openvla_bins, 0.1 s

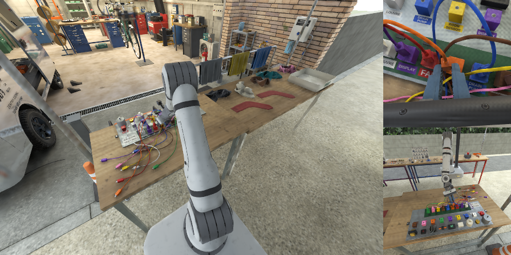R -215 -37 953, -48 30 82, 61 -56 56, 12. Base. Camera 708, 0 -72 -70

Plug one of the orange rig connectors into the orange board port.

129 126 130 128 128 128 0 128 128 128
